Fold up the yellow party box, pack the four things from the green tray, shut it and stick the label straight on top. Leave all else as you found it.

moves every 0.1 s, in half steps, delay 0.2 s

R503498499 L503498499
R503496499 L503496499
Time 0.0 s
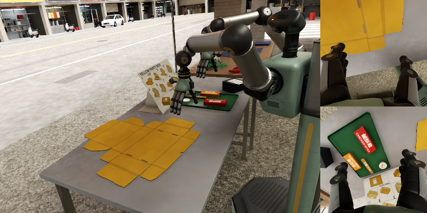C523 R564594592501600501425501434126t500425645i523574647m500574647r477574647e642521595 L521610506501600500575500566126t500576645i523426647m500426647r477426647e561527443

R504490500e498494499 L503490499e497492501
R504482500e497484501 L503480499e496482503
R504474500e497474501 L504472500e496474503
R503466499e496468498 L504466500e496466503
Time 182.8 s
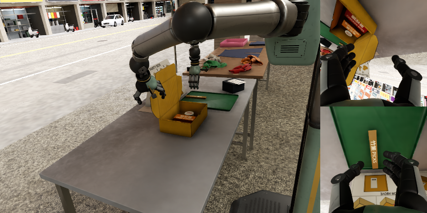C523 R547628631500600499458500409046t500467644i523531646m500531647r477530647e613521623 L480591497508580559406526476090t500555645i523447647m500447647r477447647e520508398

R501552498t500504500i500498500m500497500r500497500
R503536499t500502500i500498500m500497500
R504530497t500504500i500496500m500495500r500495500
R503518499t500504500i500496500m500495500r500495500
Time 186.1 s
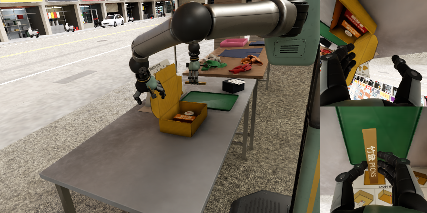C523 R547619630500600500461500408022t500477645i523516647m500516647r477516647e614516623 L480591497508580559406526476090t500555645i523447647m500447647r477447647e520508398

R509494435500448500500
R507494434500448500500
R506494431500448500500
R505494430500448500500
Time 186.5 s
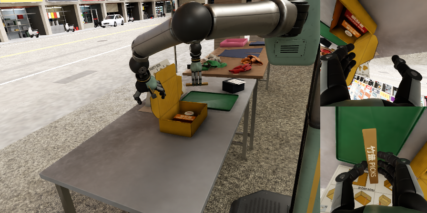C523 R548618617500600500496500400022t500477645i523516647m500516647r477516647e614514624 L480591497508580559406526476090t500555645i523447647m500447647r477447647e520508398

R504494428500446500500
R499494420498448499500e466490482
R491496414498448499500e456492477
R481498407499450502500e448492471
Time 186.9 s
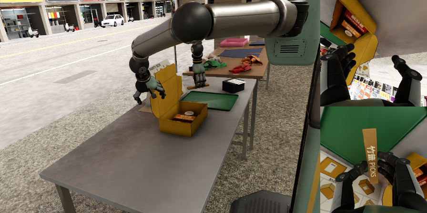C523 R549617602500600500536500407022t500477645i523516647m500516647r477516647e612513622 L480591497508580559406526476090t500555645i523447647m500447647r477447647e520508398

R471498399499454502500
R460498398500462500500
R455500400500470500500
R451500403500474500500
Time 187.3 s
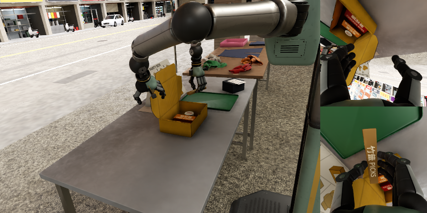C523 R543617581500600500566500425022t500477645i523516647m500516647r477516647e601511616 L480591497508580559406526476090t500555645i523447647m500447647r477447647e520508398

R450500402499476502500
R449500403499478502500
R450502404499476502500e434504418
R451506407500478500500 Le496500503
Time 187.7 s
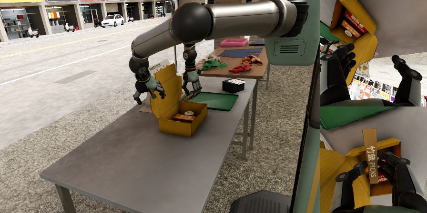C523 R532617560500600500580500439022t500477645i523516647m500516647r477516647e585512603 L479591497508580559407526476090t500555645i523447647m500447647r477447647e520508398

R454518411500480500500
R462546422498486499500
R470566441
R488576467
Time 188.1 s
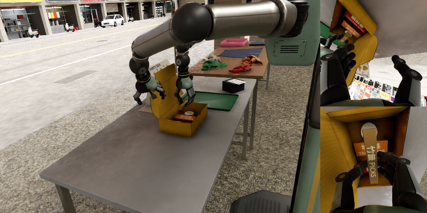C523 R521621540501600500588499453022t500477645i523516647m500516647r477516647e572515584 L479591497508580559407526476090t500555645i523447647m500447647r477447647e520508398

R498566490
R504552502
R504534502501500503500t500506498i500497499m500497499
R504518502t500502500i500499500m500499500r500499500
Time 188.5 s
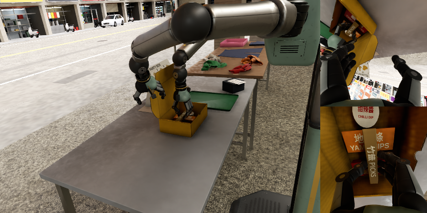C523 R517636534501600500589499454022t500477645i523516647m500516647r477516647e568526573 L479591497508580559407526476090t500555645i523447647m500447647r477447647e520508398

R504508500t500499500i500501500m500501500r500501500
hold
Rt500499500i500501500m500501500r500501500
Rt500499500i500501500m500501500r500501500
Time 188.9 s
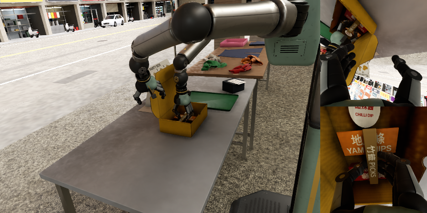C523 R517640534500600500589500454024t500476645i523517647m500517647r477517647e568529571 L480591497508580559406526476090t500555645i523447647m500447647r477447647e520508398

Rt500497500i500503500m500503500r500503500
Rt500493500i500508500m500508500r500508500
Rt500494500i500508500m500508500r500509500
Rt500497500
R503496504t500500499
Rt500502500
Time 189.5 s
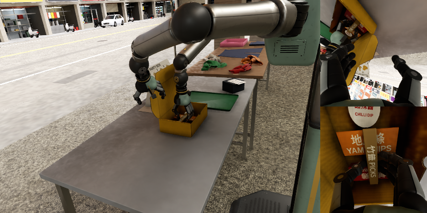C523 R517640534500600500589500454035t500470645i523523647m500523647r477523647e568529571 L479591497508580559407526476090t500555645i523447647m500447647r477447647e520508398

R504498502t500502500
hold
hold
R502462501e499474506
R504422502e500446518
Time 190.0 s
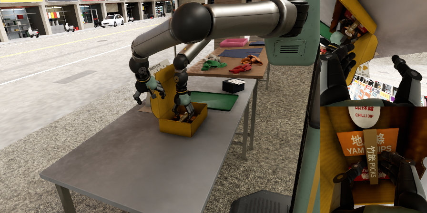C523 R517640534500600500589500454037t500471645i523526647m500526647r477527647e568529572 L479591497508580559407526476090t500555645i523447647m500447647r477447647e520508398

R505400507e501434523
R511398514
R524410540
R539428563
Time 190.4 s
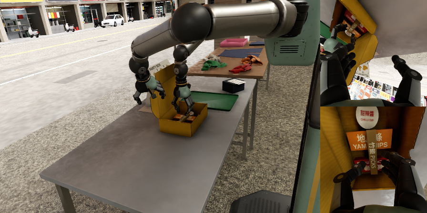C523 R518626535500600500589500454037t500472645i523526647m500526647r477527647e568519576 L479591497508580559407526476090t500555645i523447647m500447647r477447647e520508398

R548442581
R553450588
R556454588
R554456587e562464568
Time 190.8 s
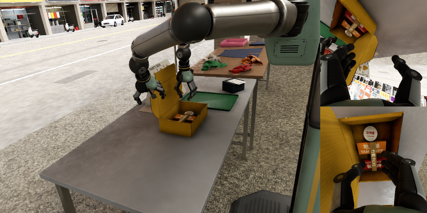C523 R525610547500600500589500454037t500472645i523526647m500526647r477527647e576508590 L479591497508580559407526476090t500555645i523447647m500447647r477447647e520508398

R549456588496504500500
R542460587492510503500t500499500i500501500m500502500r500501500
R531470579488516505500t500496500i500505500m500505500r500504500
R517482563486520506500t500499500i500501500m500501500r500501500
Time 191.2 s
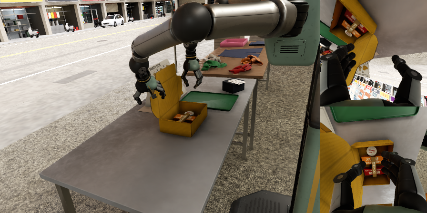C523 R536601565500600499588500453037t500472645i523526647m500526647r477527647e591501607 L480591497508580559407526476090t500555645i523447647m500447647r477447647e520508398

R506488548483522507500t500496500i500504500m500504500r500504500
R499492536483522507500t500499500i500501500m500501500r500501500
R497494528486520506500t500496500i500504500m500504500r500504500
R496496525486520506500t500499500i500501500m500501500r500501500
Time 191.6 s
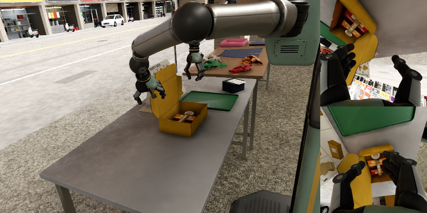C523 R540596579494599488581498441042t500470645i523529647m500529647r477529647e607501619 L480591497508580559406526476090t500555645i523447647m500447647r477447647e520508398

R494498520485520508500t500496500i500504500m500504500r500504500
R493498519485520508500t500499500i500501500m500501500r500501500
R492498520485522508500t500495500i500504500m500504500r500504500
R490498520485520508500t500499500i500501500m500501500r500501500
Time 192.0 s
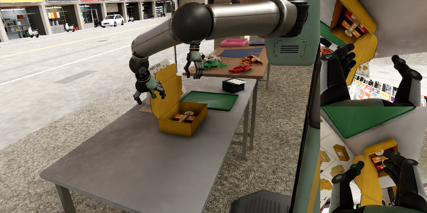C523 R538595584487597479571494430047t500467645i523532647m500532647r477532647e615505623 L480591497508580559407526476090t500555645i523447647m500447647r477447647e520508398

R489496517483520507500t500496500i500504500m500504500r500504500
R489496517483520507500t500499500i500501500m500501500r500501500
R489496517485522508500t500495500i500504500m500504500r500504500e523508508
R487494516485520508500t500498500i500501500m500501500r500501500e520508506
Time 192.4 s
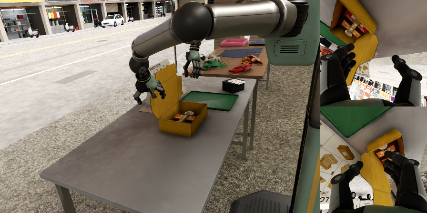C523 R535595588478593470560489421052t500465645i523534647m500534647r477534647e622508626 L480591497508580559406526476090t500555645i523447647m500447647r477447647e520508398

R487494516485520508500t500495500i500504500m500504500r500504500
R485496515485522508500t500499500i500501500m500501500r500501500 L503500504t500499500i500501500m500501500r500501500
R478498509483524507500t500496500i500504500m500504500r500504500 L509512525498496499500
R471502499481528506500t500499500i500501500m500501500r500501500 L517528549497492496500t500497500
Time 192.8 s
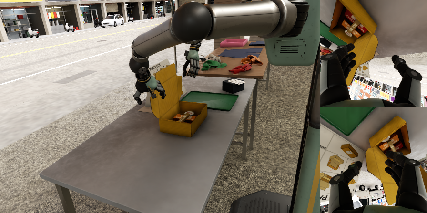C523 R532594592468587464548482414057t500462645i523537647m500537647r477537647e628511628 L480591497508580559406526476090t500555645i523447647m500447647r477447647e520508398

R468516470486526502500t500495500i500505500m500505500r500505500 L522536566498490495500t500499500i500499500m500499500r500499500
R468530445492520498500t500498500i500501500m500501500r500501500 L523536568497490496500t500493500i500502500m500502500r500502500
R469532434496516495500t500495500i500504500m500504500r500504500 L525532560497490496500t500499500i500500499m500501500r500501500
R474526441497516494500t500498500i500501500m500501500r500501500 L526526550498488495500t500497500i500504500m500504500r500504500
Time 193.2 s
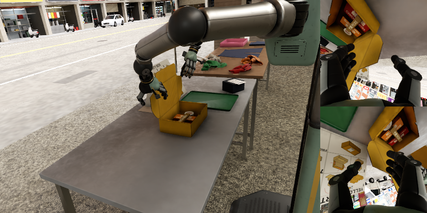C523 R526595590458581461532472409062t500459645i523539647m500539647r477539647e629516628 L482596506507581558408528471088t500553645i523447647m500448647r477448647e517511404

R487512464496522491500t500495500i500505500m500505500r500505500 L519512528496480491500t500498500i500504500m500504500r500504500e491502531
R498502483495526488500 L512500511493474487500i500505500m500504500e493496521
R503496495496518491500 L506494501495482493500t500498500i500504500m500504500r500504500
Rt500498500 Li500501500m500501500r500501500
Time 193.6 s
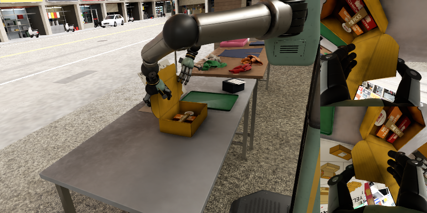C523 R520601579457582464517468407069t500456645i523542647m500542647r477542647e621520626 L487602517505583556414532461082t500550645i523450647m500450647r477450647e514514413

Rt500498500 L501498498500498500500t500490500i500505500m500505500r500506500
Lt500501500i500501500m500501500r500501500
Rt500499500 Lt500501500
Lt500502500
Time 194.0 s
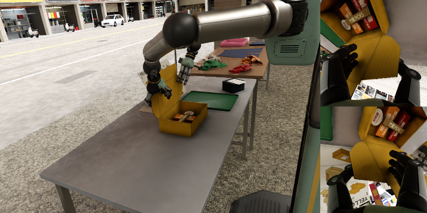C523 R520601579457584465508465407075t500453645i523545647m500545647r477545647e620520625 L487602517504584555418534453077t500548645i523453647m500454647r477453647e514514413

hold
hold
L504498497
hold
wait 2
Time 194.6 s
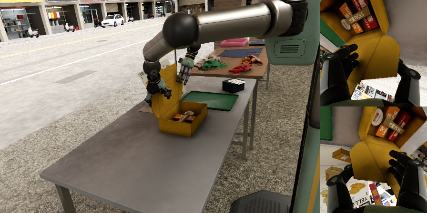C523 R520601579457584465508465407076t500452645i523545647m500545647r477545647e620520625 L487602517504584555418534453075t500548645i523454647m500455647r477454647e514514413

R505498496497514494500t500501500 L507496499497486494500i500501500
R506496492492526485500t500505500i500498500m500498500r500498500 L510496498494474486500t500495500i500503500m500502500r500502500
R511496488490530481500t500513499i500495499m500494499r500494499 L514496498491468482500t500488500i500506500m500506500r500506500
R512496486489532483500t500522497i500490499m500489499r500489499 L517496498491468482500t500479497i500510499m500511499r500511499
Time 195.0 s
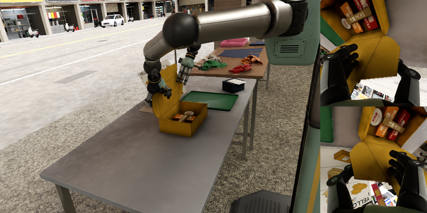C523 R520601578458584467501464407075t500452645i523545647m500545647r477545647e620520625 L488601517503585553423536447075t500547645i523454647m500455647r477454647e514514413

R512496486489532483500t500531494i500484498m500484498r500483498e493496496 L519496499494468481500t500472494i500514498m500515498r500516498
R512496486486530484500t500521496i500489499m500489499r500488499 L521496499498470478500t500480496i500510499m500510499r500513499
R511494483482530486500t500516497i500489499m500489499r500487499 L519494503500470478500t500484497i500510499m500510499r500513499
R509494482481530488500t500508499 L518494505502470479500t500491499i500507500r500509500e495504504
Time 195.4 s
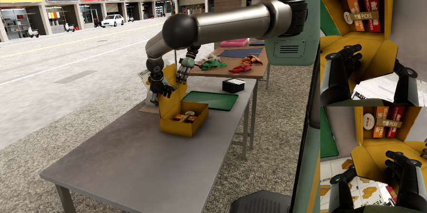C523 R522601576462587469475457413045t500470643i523534646m500533646r477536646e618520625 L491602516503587549443542430048t500532643i523466645m500466646r477462646e514514414

R507496483480530492500t500502500i500498500m500498500r500496500 L519496507505470478500t500497500i500502500m500502500r500505500
R505496482476530494500t500496502i500501501m500502501r500500501 L519496507509470478500t500503501i500498501m500498501r500501500
R505498482476528499500t500489502i500507501m500508501r500506501 L519498507513472480500t500510502i500493502m500493502r500495501
R502496483477528501500t500493502i500503501m500503501r500503501 L516496508514472482500t500506502i500497501m500497501r500498501
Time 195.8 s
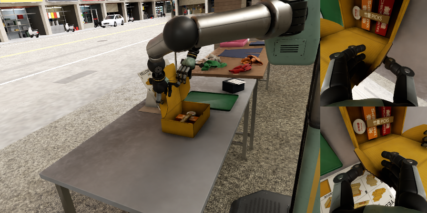C523 R524600573461585464453449428033t500475643i523527645m500526645r477528646e619521625 L495601517507585552468551421036t500526643i523473645m500473645r477471646e514516413

R499498484477528506500t500492502i500503501m500503501r500506501 L515500510517472484500t500506501i500498500m500498500r500496501
R498500483479526510500t500498501i500499501m500499501r500502501 L514502512520474488500t500501501i500502500m500502500r500500501
R498502486480526512500t500503500i500499500m500499500r500500501 L512504511522474491500t500495500i500502500m500502500r500501500
R497502485480526517500t500507499i500497500m500498500r500498500 L511502513526474493500t500493499i500503500m500503500r500503500
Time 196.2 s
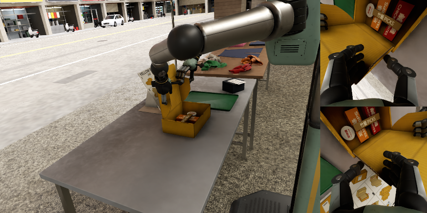C523 R523599569452577459441437449047t500466645i523531647m500531647r477529646e625526626 L497600519506578563492563423048t500534645i523469646m500469647r477470646e516521407

R496502487481528519500i500498499m500498499 L511502513527472496500
R496502487484526521500t500507499i500497500m500497500r500498500 L510502512527472500500t500494499i500503500m500503500r500503500
R496502487487526525500t500506499r500498500 L510502512528474503500t500495499
R496502487488524523500i500497500m500497500r500498500 L510502512527476505500t500495499i500503499m500503499
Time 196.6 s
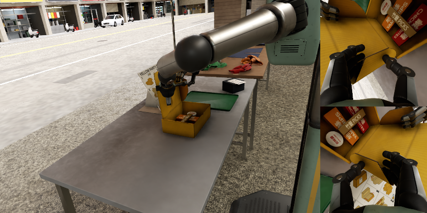C523 R522600566435565461442424471042t500470645i523529647m500529646r477527646e634533627 L499601522495565576509576435042t500530645i523471646m500471647r477472646e521528399

R497500492493516514500t500505499r500498500 L505500507516486504500t500495499m500503499r500502499
R499498497499504506500t500505499i500497499m500498499 Li500502500r500502500
R503488504504490493500t500503500i500499500m500499500r500499500 L497488496492510498500e488478510
R505476507509478482500t500499500i500501500m500501500r500502500 L496476491479520496500t500497500
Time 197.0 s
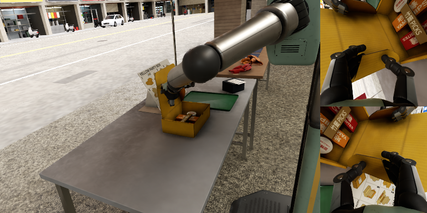C523 R521600564422554467449416483036t500473644i523527647m500527646r477525646e639539626 L500601524483554583515584448036t500528644i523474646m500474646r477474646e524534395

R505470512514474478500t500495501i500504501m500503501r500504501e464448508 L494468490474526498500t500500501m500499500r500500499
R508468511516472479500t500496500i500502500m500502500r500503500 L495466488475528501500t500501500i500500499m500500501r500499500
R510466512518472482500t500494500i500505500m500504500r500505500 L494466486475528505500t500501500i500499499m500499500
R510466512521472486500t500497500i500501500m500501500r500502500 L494466486478528509500i500500499m500501500r500500501
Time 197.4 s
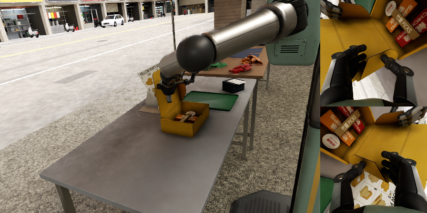C523 R522596566435565460443424469039t500471645i523527647m500528646r477527647e636533628 L499597523496565576508576435035t500527644i523475646m500475646r477475646e521528397

R510466512522470489500t500494500i500504500m500504500r500505500 L494466486478530511500i500499500m500500499r500499500
R509464514522470491500t500497500i500502500m500502500r500502500 L495464484479530514500t500501500i500498501m500498500r500498500
R509456518522472491500t500493500i500506500m500506500r500505500 L491454482479528514500t500505500i500495501m500495500r500495500
R513446523522474493500t500496500i500503500m500503500r500502500 L488442476481526515500t500502500i500498501m500498501r500498500
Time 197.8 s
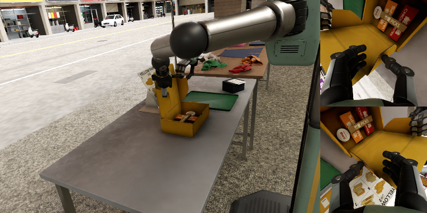C523 R524589569450576459445436446047t500466645i523530647m500530646r477531647e629524628 L498590519505576564487564425036t500528644i523474645m500475646r477474646e518519402

R515434528520478497500t500496500i500505500m500505500r500505500 L483432471485522512500t500505500i500496500m500496500r500496500e495442513
R512430529517480498500t500502500i500498500m500498500r500498500 L488434471490516511500t500507500i500493500m500493500r500493500e502448505
R500444509519472494500t500505500i500495500m500495500r500495500 L522468489495510506500t500508500i500491500m500491500r500491500e501480503
R487462486524460492500i500495500m500495500r500495500 L557512507e498506504
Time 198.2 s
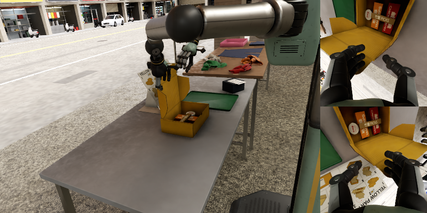C523 R526577575460584463455447428056t500461645i523535647m500535646r477534647e625514627 L494578514507584554468553422043t500532644i523471646m500471646r477471646e516509406

R478470473528450490500t500505500i500496500m500496500 L579540516500500500500e496522503
R476472467531446489500t500502500i500499500m500500501r500499500e404426441 L585546519504494502500i500499500r500499500e498528499
R479470467531448489500t500506499i500497499m500497499r500497499e412404427 L574546518516482504500t500504500i500496500m500496500r500496500
R483468468532448490500t500501500i500499500m500499500r500499500e419394413 L560546515528468503500t500507500i500493500m500493500r500493500
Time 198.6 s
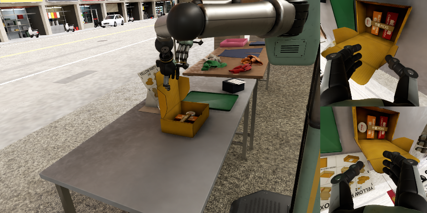C523 R523569573477592469478464409046t500466645i523530647m500530646r477530647e612504622 L507581516507585552465551422058t500538644i523463646m500463646r477463646e517508405

R478466468531446492500t500502500i500499500m500498500r500499500e425396398 L541542512534460504500t500510500i500490500m500490500r500490500
R474472468529446492500i500501500m500501500r500501500e428420391 L526538511537458506500t500512500i500489500m500489500r500488500
R466478469526444493500i500501500m500501500r500501500 L515538515537458506500t500513500i500488500m500488500r500488500
R458482469523442494500 L510538519537456506500t500513500i500488500m500488500r500488500
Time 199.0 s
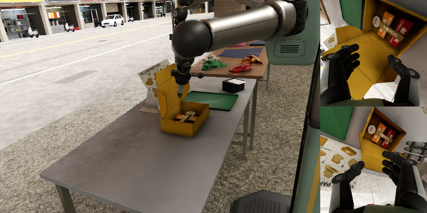C523 R519563567493599486515487402043t500468645i523529646m500529647r477529646e595482604 L517591520490573568482565427072t500545645i523456646m500456646r477456646e519518399

R452490471515446497500 L510536521533460506500t500513500i500488500m500488500r500488500
R448496471510448498500 L513536523531462505500t500514500i500488500m500488500r500488500
R446500474504448500500 L514534530530464507500t500512500i500491500m500491500r500491500
R442502477502448501500 L515536532530464507500i500494500m500494500
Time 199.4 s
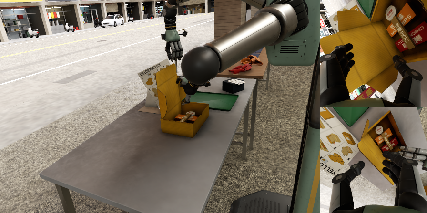C523 R509560560500600499553499415043t500469645i523530646m500529646r477529646e582474582 L519598524466553577500582443100t500559645i523442647m500442647r477441647e524535395

R443508479499450502500 L511536535530462507500t500503500
R447520481499452502500 L510538546533460506500r500499500
R459534488499458502500 L506536553534458509500e563628618
R480550494501476503500 L497530557531462509500e572608614
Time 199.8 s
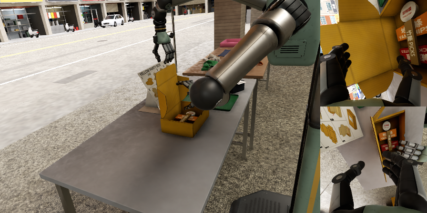C523 R495561555501600500581499441043t500469645i523530646m500530646r477529646e573477563 L520605531444535575511593464116t500568645i523434647m500434647r477435647e530559406

R498552499 L485520555526468507500e570582586
R506532501 L474510541513480505500
R505508498500500500500 L466502527505492503500
L460498520
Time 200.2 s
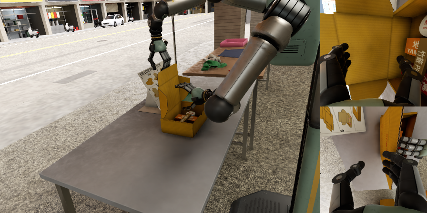C523 R491571554500600500589500454043t500469645i523530646m500530646r477529646e568485557 L517611542425519564514598488117t500568645i523434647m500434646r477434647e544582428

L465498516
L482498509
hold
hold
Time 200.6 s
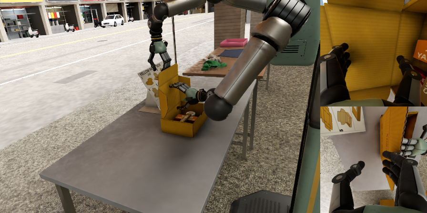C523 R491571553501600500589500454043t500469645i523529646m500529646r477529646e568486557 L509611546424517563513598489117t500568645i523434647m500434646r477433647e544582432

R506498501
Ri500500501
R512500495
R527500483
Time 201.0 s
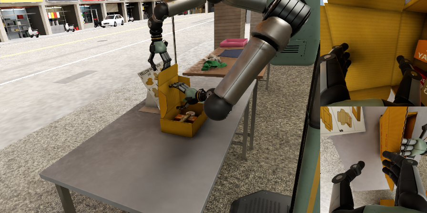C523 R491571554501600500589500454043t500469645i523529646m500529646r477529646e568486557 L509611546424517563513599489117t500568645i523434647m500434646r477434647e544582432

R542502475t500498501i500502500m500503501r500503501e511488535
R550504474t500498500i500503499
R549512476497500496500t500497500i500505499m500505500r500506500
R545522478497500494500i500506500m500506500r500506500
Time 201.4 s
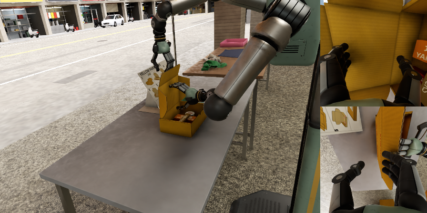C523 R496572550500600500589500454043t500468645i523529647m500529647r477529647e570483562 L510611545424517563513599489117t500568645i523434647m500434646r477434647e544582432

R537532481494500490500r500506500
R530538486493500487500t500497500i500507500m500508500r500509500 Lr500498500
R523544490492500485500i500508500 L503502499
R518548491492500485500t500496500i500511500m500511500r500512500 L514512489
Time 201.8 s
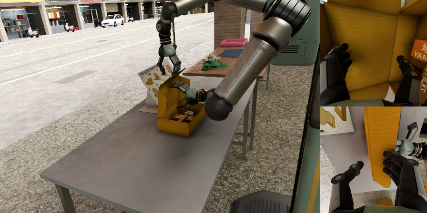C523 R504577546506600497588494454047t500466645i523531646m500531646r477531646e571483567 L510611546424516563512599490117t500568645i523434647m500434646r477435647e544583432

R513546496495498488500t500498500i500507501m500508501r500508501 L528518481
R508542497497498494500 L542516475
R506538501t500502500i500497500m500497500r500497500 L558510471e539522477
R504532500503500504500 L571504467r500501500e566534464
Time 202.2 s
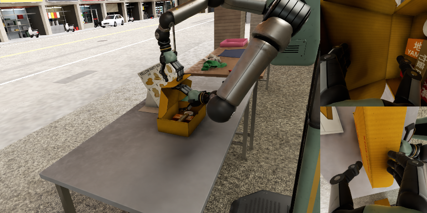C523 R507585544515598492588483455061t500463645i523542646m500542647r477542647e568490565 L514614543424517563513599489117t500568645i523434647m500434646r477433647e546584431

R504526502505502507500t500505500i500492500m500492500r500492500 L579488465e582540455
R504522502504500509500i500490500m500490500r500490500 L577468465500500500500e587534453
R501520503503500511500t500505500i500497500m500497500r500497500 L567450472e583526457
R498518504505500512500t500501500 L552438478e574518466
